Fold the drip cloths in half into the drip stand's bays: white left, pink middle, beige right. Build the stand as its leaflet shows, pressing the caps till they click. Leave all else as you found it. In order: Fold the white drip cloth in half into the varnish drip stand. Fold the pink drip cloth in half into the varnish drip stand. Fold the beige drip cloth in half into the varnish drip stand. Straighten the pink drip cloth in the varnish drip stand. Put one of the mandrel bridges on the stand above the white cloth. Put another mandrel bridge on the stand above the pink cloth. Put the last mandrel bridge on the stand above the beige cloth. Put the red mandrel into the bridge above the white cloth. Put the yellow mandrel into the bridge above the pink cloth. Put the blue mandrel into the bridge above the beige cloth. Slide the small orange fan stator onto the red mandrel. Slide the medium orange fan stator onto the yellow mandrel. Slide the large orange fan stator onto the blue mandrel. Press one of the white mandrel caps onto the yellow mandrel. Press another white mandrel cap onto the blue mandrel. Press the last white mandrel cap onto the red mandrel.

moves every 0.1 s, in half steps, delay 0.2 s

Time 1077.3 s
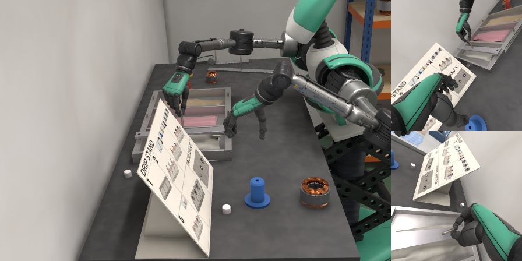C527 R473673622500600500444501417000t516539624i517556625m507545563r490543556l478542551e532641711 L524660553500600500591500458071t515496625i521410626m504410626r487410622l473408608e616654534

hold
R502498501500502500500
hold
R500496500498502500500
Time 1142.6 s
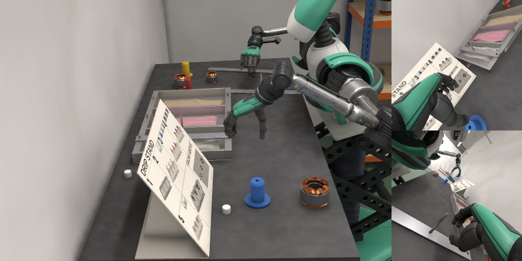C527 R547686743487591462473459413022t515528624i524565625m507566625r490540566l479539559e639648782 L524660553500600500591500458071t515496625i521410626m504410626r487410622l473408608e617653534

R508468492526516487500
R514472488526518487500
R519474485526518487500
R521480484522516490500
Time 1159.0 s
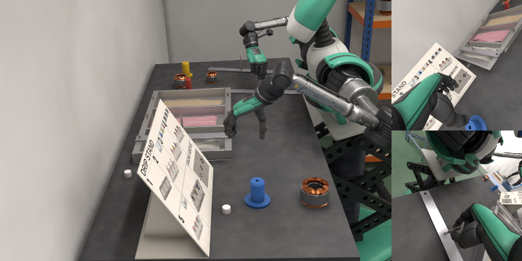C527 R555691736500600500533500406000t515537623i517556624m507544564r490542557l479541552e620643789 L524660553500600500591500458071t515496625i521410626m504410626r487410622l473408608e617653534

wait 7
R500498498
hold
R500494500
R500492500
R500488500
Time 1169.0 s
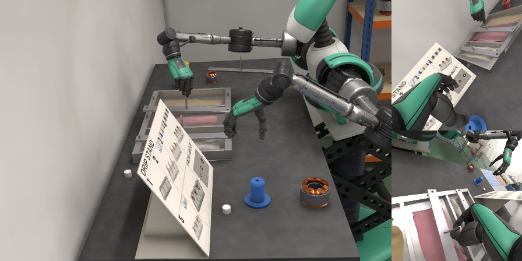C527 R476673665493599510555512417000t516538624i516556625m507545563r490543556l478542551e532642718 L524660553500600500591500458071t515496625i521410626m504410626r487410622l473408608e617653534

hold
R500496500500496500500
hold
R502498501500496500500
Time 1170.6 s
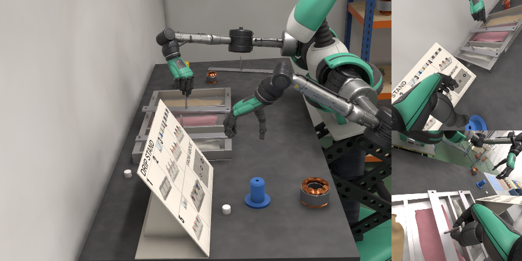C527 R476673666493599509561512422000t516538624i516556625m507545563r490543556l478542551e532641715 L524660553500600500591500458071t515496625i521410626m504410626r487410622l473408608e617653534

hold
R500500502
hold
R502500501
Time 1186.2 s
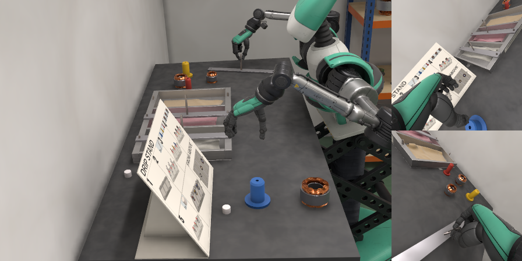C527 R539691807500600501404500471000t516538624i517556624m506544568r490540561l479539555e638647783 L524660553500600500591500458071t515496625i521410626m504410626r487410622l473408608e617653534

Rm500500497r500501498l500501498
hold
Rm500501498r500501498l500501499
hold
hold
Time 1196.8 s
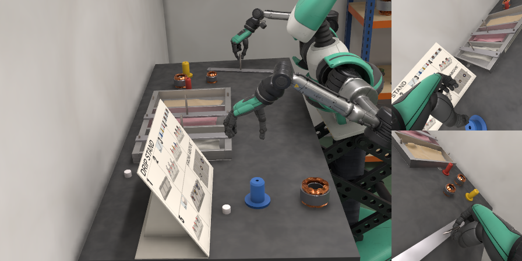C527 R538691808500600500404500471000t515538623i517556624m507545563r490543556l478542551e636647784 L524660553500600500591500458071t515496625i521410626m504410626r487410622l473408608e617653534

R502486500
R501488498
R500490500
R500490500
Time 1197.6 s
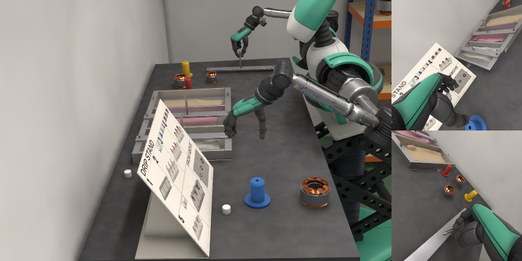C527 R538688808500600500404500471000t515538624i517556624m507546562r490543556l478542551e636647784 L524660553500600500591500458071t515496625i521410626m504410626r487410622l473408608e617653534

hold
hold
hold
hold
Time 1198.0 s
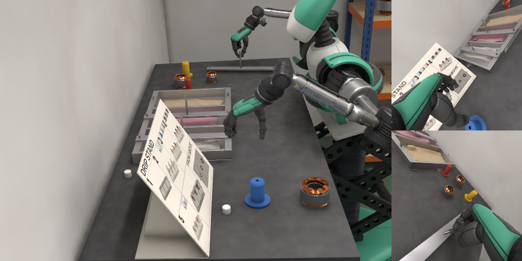C527 R538688808500600500404500471000t516538624i517556624m507546562r490543556l478542551e636647784 L524660553500600500591500458071t515496625i521410626m504410626r487410622l473408608e617653534

hold
hold
hold
hold
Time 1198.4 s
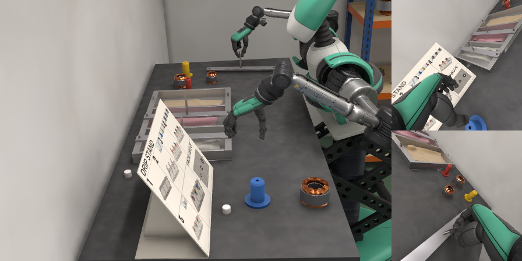C527 R538688808500600500404500471000t516538624i517556624m507546562r490543556l478542551e636647784 L524660553500600500591500458071t515496625i521410626m504410626r487410622l473408608e617653534

hold
hold
hold
hold
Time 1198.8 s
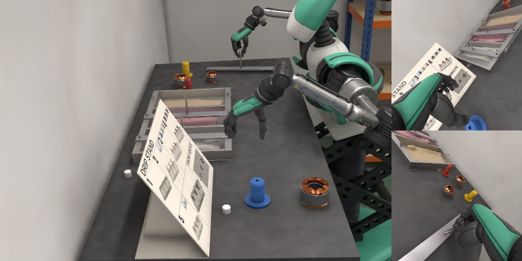C527 R538688808500600500404500471000t516538624i517556624m507546562r490543556l478542551e636647784 L524660553500600500591500458071t515496625i521410626m504410626r487410622l473408608e617653534

hold
hold
Rt501510497i500492498
hold
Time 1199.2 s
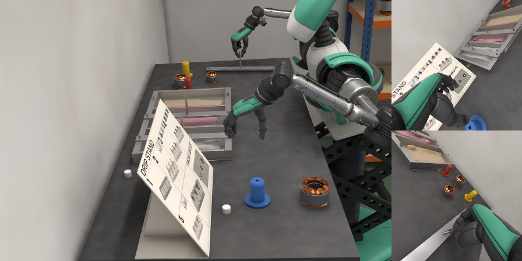C527 R538688808500600500404500471000t516538624i517556624m507546562r490543556l478542551e636647784 L524660553500600500591500458071t515496625i521410626m504410626r487410622l473408608e617653534

hold
Rt500507498i501492497
hold
Ri501493497
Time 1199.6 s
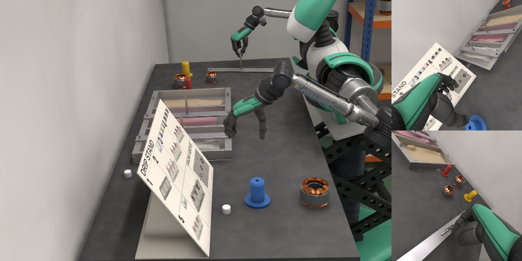C527 R538688808500600501404500471000t516543623i517553624m507545562r490543556l478542551e636647784 L524660553500600500591500458071t515496625i521410626m504410626r487410622l473408608e617653534

R500502500t500505498i501494498m500499501r500500501
Rt500500499i500499500m500500502r500499502l500499501
Rt499494501i499504501m500497507r500499505l501498504
Rt500492502i499506501m499499510r500498505l501498505
Rt500493502i499506501
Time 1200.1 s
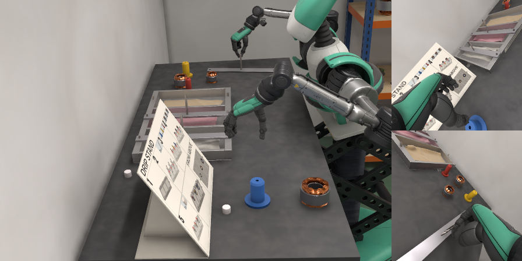C527 R538688808500600500404500471000t515541623i516554625m507544565r490542558l478541553e636647784 L524660553500600500591500458071t515496625i521410626m504410626r487410622l473408608e617653534

Rt501496501r500500502
Rt501495500i500504500m500500502r500500502l500500502
Rt500496500r500500502
Rt500498500r500500502l500500502
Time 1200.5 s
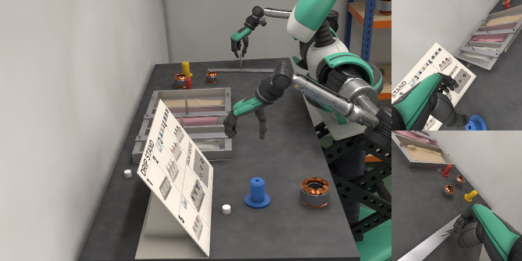C527 R538688808500600500404500471004t515533625i516560625m506544573r490541563l478540557e636647784 L524660553500600500591500458071t515496625i521410626m504410626r487410622l473408608e617653534

Rr500500502
Rt500498500i499503500
Rr500499501l501499501
Rr500499501
hold
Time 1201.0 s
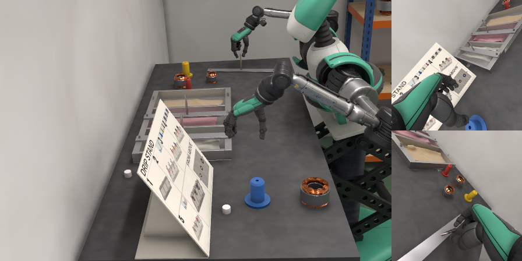C527 R538688808500600500404500471010t515529625i515564625m506543574r490541566l479539559e636647784 L524660553500600500591500458071t515496625i521410626m504410626r487410622l473408608e617653534

Rt500497500i500503500
hold
Ri500503500
hold
R500500500500494500500
R500502500500484500500
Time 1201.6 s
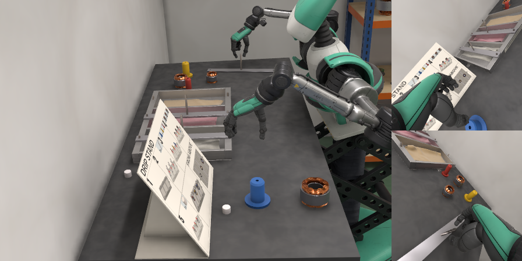C527 R538688808500600500404500471014t515526625i515567625m506543574r490540566l479539560e636647784 L524660553500600500591500458071t515496625i521410626m504410626r487410622l473408608e617653534

R500504500500476500500t500501500i500499500
R500504500500474500500
R500504500500474500500
R500504500500474500500
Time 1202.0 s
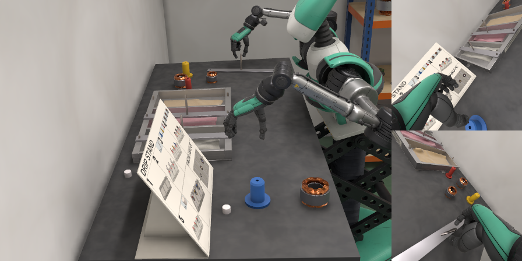C527 R538689808500600501409500459014t515526625i515567625m506543574r490540566l479539560e633648785 L524660553500600500591500458071t515496625i521410626m504410626r487410622l473408608e617653534

R500504500500474500500
R500504500500476498500
R500504500500476498500t500503499i500498499
R502506500500474500500t500508498i500494498m500500498r500500498l500501498
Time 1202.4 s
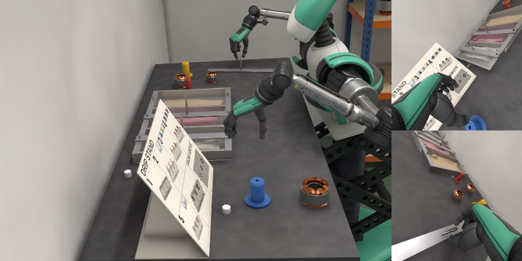C527 R538689808500600500419500442013t515527625i515567625m506543574r490540566l479539560e629648787 L524660553500600500591500458071t515496625i521410626m504410626r487410622l473408608e617653534

R500504500500474500500t500502500i499500500m500501500r499500500l500501500
R500504500500474500500t500503499i500498500m500500499r500500499l500500499
R500504500500480500500t501506499i501494499m500500497r500500497l500500498
Rt500497501i500501501m500500501r500500501l500500501
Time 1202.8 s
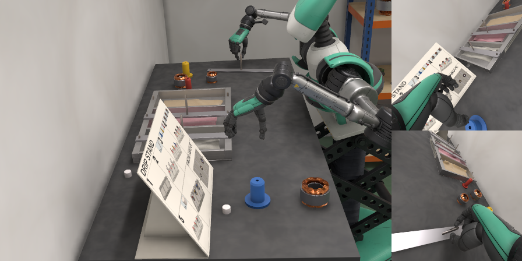C527 R538690808500600500431500427008t515531624i515565624m506544573r490540565l479539559e624649788 L524660553500600500591500458071t515496625i521410626m504410626r487410622l473408608e617653534

Rr500500502
hold
hold
R501500498t500502500i500498500
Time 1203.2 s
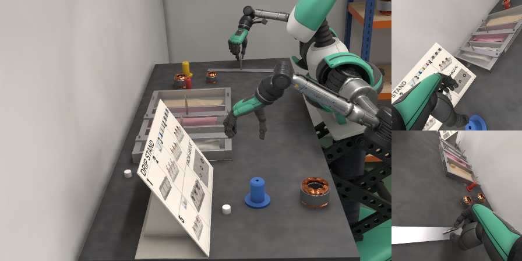C527 R538691808500600500436500423010t515529624i515565626m506544574r490540566l479539560e623649789 L524660553500600500591500458071t515496625i521410626m504410626r487410622l473408608e617653534

R503500497t501507499i501494499m500500499r500500499l500500499
R505500497t500503500i500497500m500500501r500499500l501500500
R505498497t500503499i500497499m500500501r500500499
Rt499499500i499500500r500500501
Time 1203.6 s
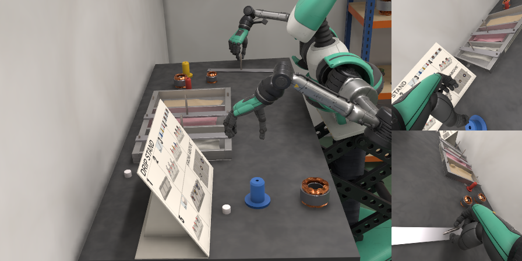C527 R538691808500600500436500423004t515533624i516562625m506544574r490540566l479539559e624649788 L524660553500600500591500458071t515496625i521410626m504410626r487410622l473408608e617653534

Rt500499500
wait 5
R500500502
Rt500501500i500499500
Rt500503499i500496499m500500499r500500499l500500499
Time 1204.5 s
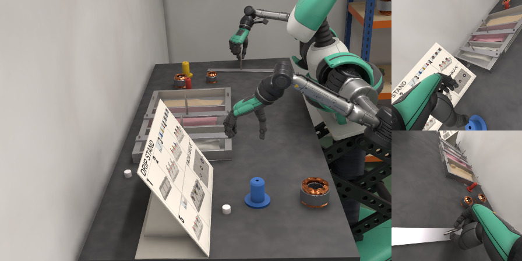C527 R539691807500600500436500423005t515532624i515562625m506544575r490540566l479539560e624649788 L524660553500600500591500458071t515496625i521410626m504410626r487410622l473408608e617653534

Rt500501500i500499500l500499500
Rt500502499i500498499
Rt500500501i500500501
Rt500501500i500499500
Rt501505499i501495499m500500498r500501499l500501498
Rt500501500i500499500m500500501r500500501l500501500
Rt500503499i500496499m500500499r500500499l500500499
Rt500507498i501492497m500500497r500500497l500500498
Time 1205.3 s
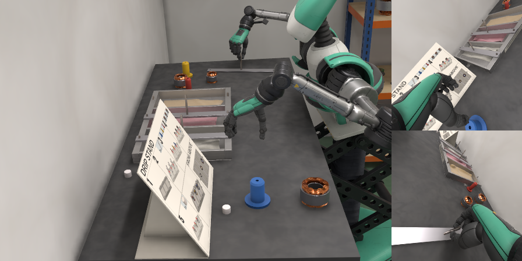C527 R539691807500600500436500423000t516537623i516558625m506544573r490540565l479539559e624649788 L524660553500600500591500458071t515496625i521410626m504410626r487410622l473408608e617653534

Rt501510497i502490496l501500497
Rm500500497r500500497
Rm500500497r500500497l501501498
Rm500500497l500500498
Ri501491497m500500497r500500497l500500498
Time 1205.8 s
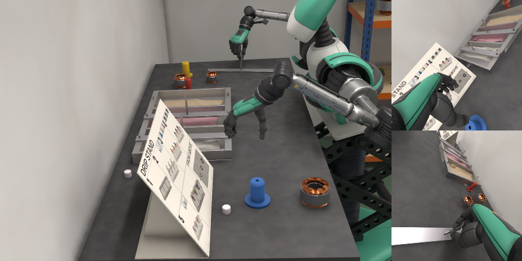C527 R539691807500600500436500423000t516538623i517556624m506544570r490540562l479539556e624649788 L524660553500600500591500458071t515496625i521410626m504410626r487410622l473408608e617653534

Rm500500497l500500498
Rm500500497r500501497l500501498
hold
Rm500501498l500501498
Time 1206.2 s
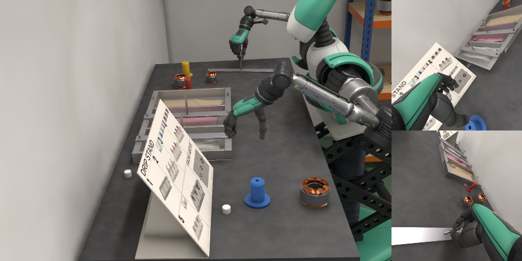C527 R539691807500600500436500423000t516538623i516556624m507544566r490540559l479540553e624649788 L524660553500600500591500458071t515496625i521410626m504410626r487410622l473408608e617653534

Rm500501498r499501499
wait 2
Rt501509497r500502499l500501500
hold
R500496500
R500494500
R500492500
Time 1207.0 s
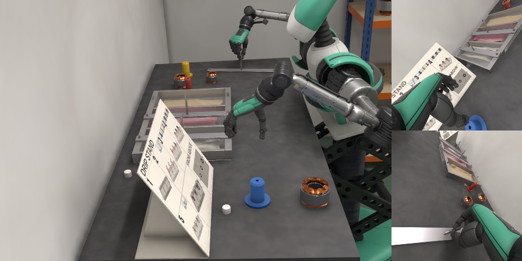C527 R539691807500600500436500423000t516538623i516556625m507545563r490543556l478542551e624649788 L524660553500600500591500458071t515496625i521410626m504410626r487410622l473408608e617653534

R500490500
R500490500
R501490498
R501492498
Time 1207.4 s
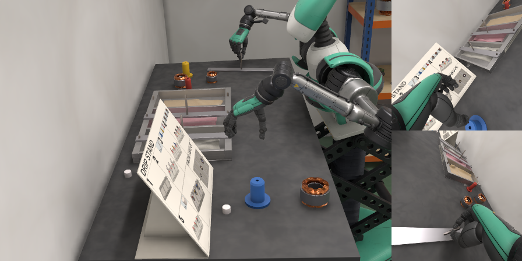C527 R539690808500600500436500423000t516538623i516556625m507545563r490543556l478542551e624649788 L524660553500600500591500458071t515496625i521410626m504410626r487410622l473408608e617653534

R500492500
hold
hold
hold
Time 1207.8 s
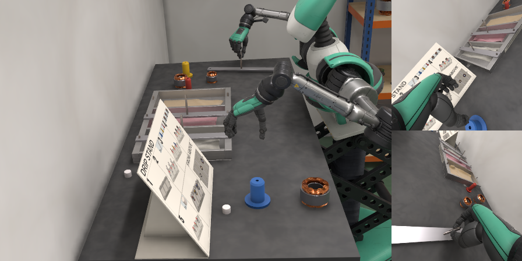C527 R539689808500600500436500423000t516538623i516556625m507545563r490543556l478542551e624649788 L524660553500600500591500458071t515496625i521410626m504410626r487410622l473408608e617653534

hold
hold
hold
hold
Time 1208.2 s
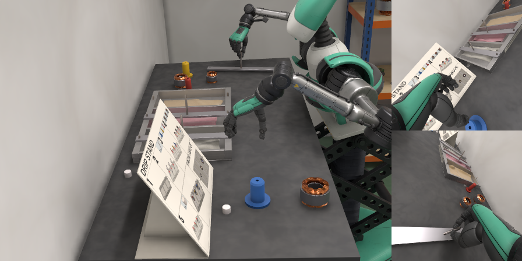C527 R539689808500600500436500423000t516538623i516556625m507545563r490543556l478542551e624649788 L524660553500600500591500458071t515496625i521410626m504410626r487410622l473408608e617653534

hold
hold
hold
hold
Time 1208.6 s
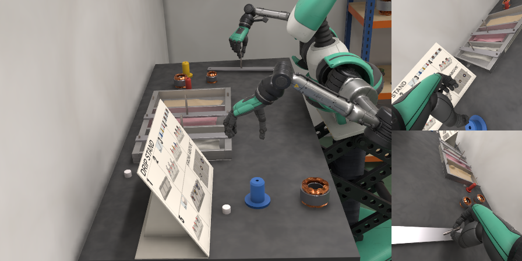C527 R539689808500600500436500423000t516538623i516556625m507545563r490543556l478542551e624649788 L524660553500600500591500458071t515496625i521410626m504410626r487410622l473408608e617653534

hold
hold
hold
hold
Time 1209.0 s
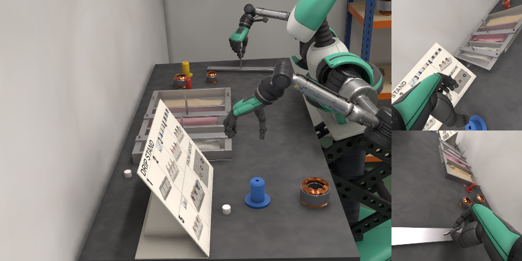C527 R539689808500600500436500423000t516538623i516556625m507545563r490543556l478542551e624649788 L524660553500600500591500458071t515496625i521410626m504410626r487410622l473408608e617653534

hold
hold
hold
hold
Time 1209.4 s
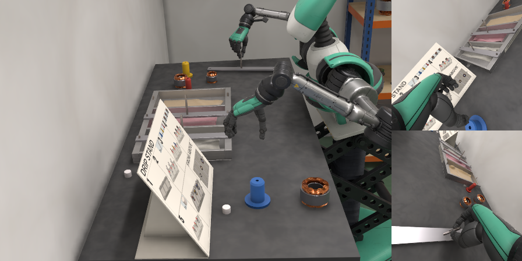C527 R539689808500600500436500423000t516538623i516556625m507545563r490543556l478542551e624649788 L524660553500600500591500458071t515496625i521410626m504410626r487410622l473408608e617653534

hold
hold
hold
hold
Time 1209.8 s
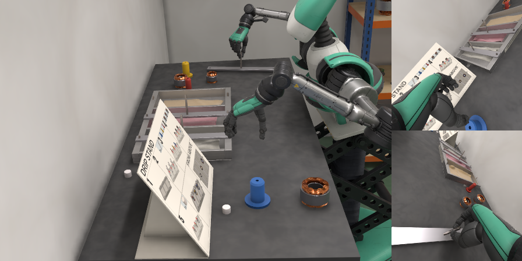C527 R539689808500600500436500423000t516538623i516556625m507545563r490543556l478542551e624649788 L524660553500600500591500458071t515496625i521410626m504410626r487410622l473408608e617653534

hold
hold
hold
hold
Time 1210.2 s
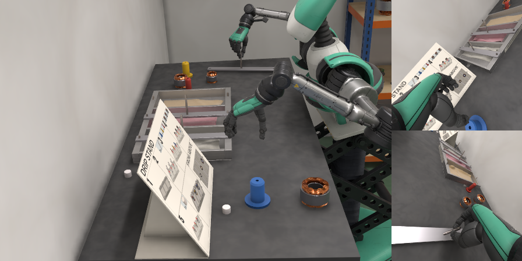C527 R539689808500600500436500423000t516538623i516556625m507545563r490543556l478542551e624649788 L524660553500600500591500458071t515496625i521410626m504410626r487410622l473408608e617653534

hold
hold
hold
hold
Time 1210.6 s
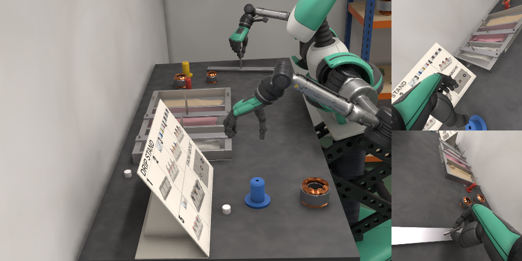C527 R539689808500600500436500423000t516538623i516556625m507545563r490543556l478542551e624649788 L524660553500600500591500458071t515496625i521410626m504410626r487410622l473408608e617653534

hold
hold
hold
hold
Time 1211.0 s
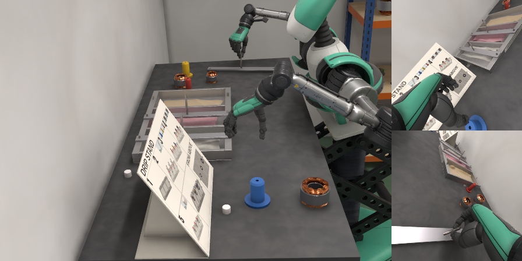C527 R539689808500600500436500423000t516538623i516556625m507545563r490543556l478542551e624649788 L524660553500600500591500458071t515496625i521410626m504410626r487410622l473408608e617653534

hold
hold
hold
hold
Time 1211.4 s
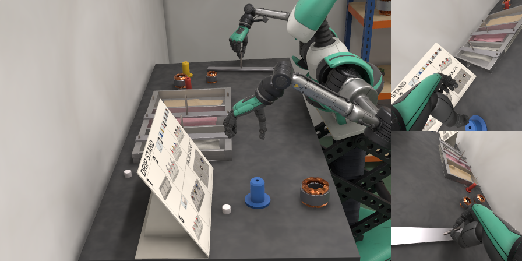C527 R539689808500600500436500423000t516538623i516556625m507545563r490543556l478542551e624649788 L524660553500600500591500458071t515496625i521410626m504410626r487410622l473408608e617653534

hold
R501496498
R501494498
R501490496
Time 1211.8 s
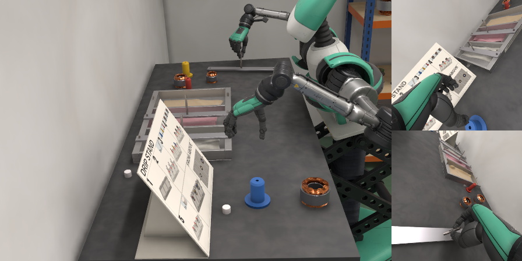C527 R539689808500600500436500423000t516538623i516556625m507545563r490543556l478542551e624649788 L524660553500600500591500458071t515496625i521410626m504410626r487410622l473408608e617653534

R501488496
R501488496500498500500
R500488494
R498486492
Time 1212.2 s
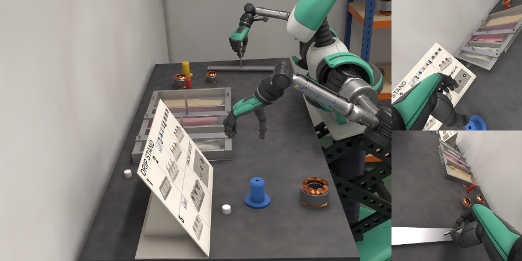C527 R539687807500600500436500423000t516538623i516556625m507545563r490543556l478542551e624648788 L524660553500600500591500458071t515496625i521410626m504410626r487410622l473408608e617653534

R500484492
R500482492
R499480490500498500500
R498480486
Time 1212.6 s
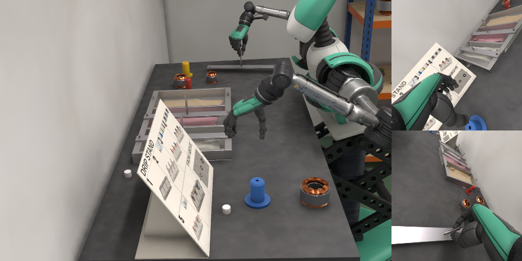C527 R539685805500600500437500423000t516538623i516556625m507545563r490543556l478542551e624648788 L524660553500600500591500458071t515496625i521410626m504410626r487410622l473408608e617653534

R500480484
R500480484
R499480482500498500500
R499480480e500506500
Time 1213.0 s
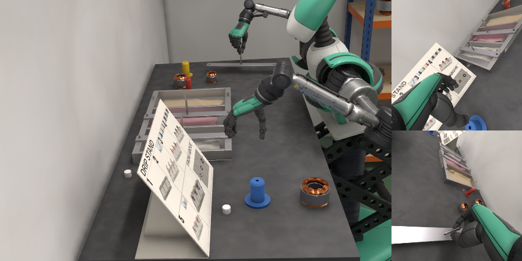C527 R538681803500600500437500422000t516538623i516556625m507545563r490543556l478542551e625648788 L524660553500600500591500458071t515496625i521410626m504410626r487410622l473408608e617653534

R498482478500498500500
R498484476
R500484475500498498500
R500484475
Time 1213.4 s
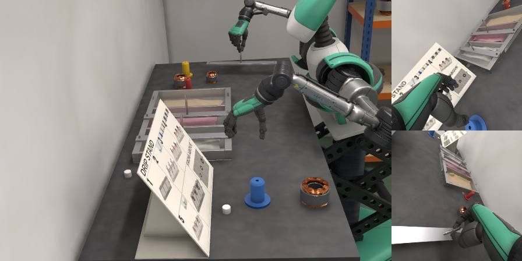C527 R538678799500600500438500421000t516538623i516556625m507545563r490543556l478542551e625649788 L524660553500600500591500458071t515496625i521410626m504410626r487410622l473408608e617653534

R497486474498498500500
R495488474t502510497
R497490472500498500500
R497492472500496500500
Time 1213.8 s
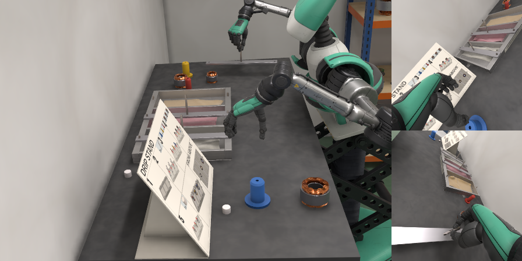C527 R537675793500600500440500420000t516538623i516556625m507545563r490543556l478542551e625648788 L524660553500600500591500458071t515496625i521410626m504410626r487410622l473408608e617653534

R497494472
R497494472500498500500
R497494472500498500500
R497496472
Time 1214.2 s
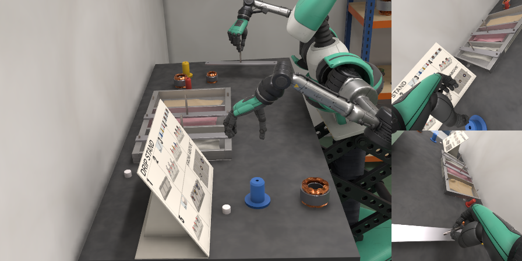C527 R537674787500600500441500419000t516538624i516556625m507545563r490543556l478542551e625648788 L524660553500600500591500458071t515496625i521410626m504410626r487410622l473408608e617653534

R497496472498496500500
R497496472
R497496472500496500500
R497496472
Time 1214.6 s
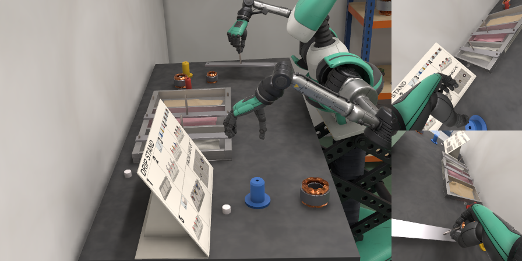C527 R536673781500600500443500418000t517538624i516556625m507545563r490543556l478542551e625648788 L524660553500600500591500458071t515496625i521410626m504410626r487410622l473408608e617653534

R497496472500498502500
R497496472
R497496474500498500500
R497498472
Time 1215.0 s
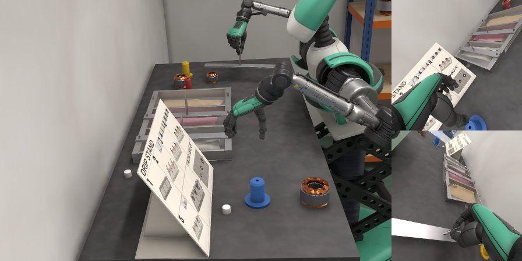C527 R535673775500600500444500417000t517538624i516556625m507545563r490543556l478542551e626648788 L524660553500600500591500458071t515496625i521410626m504410626r487410622l473408608e617653534

R497498472498496500500
R499496471
R497496472500498500500e492504502
R497498472500498500500e492506502
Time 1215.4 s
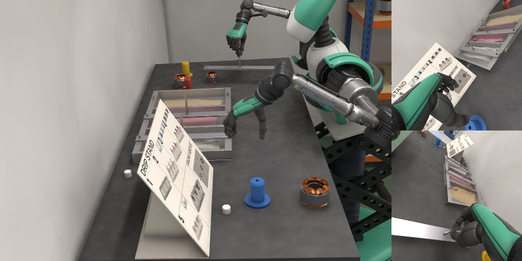C527 R534673769500600500446500416000t517538624i516556625m507545563r490543556l478542551e625648788 L524660553500600500591500458071t515496625i521410626m504410626r487410622l473408608e617653534

R497498472500498500500t500510496
R497498472500496500500
R497496472
R499498471
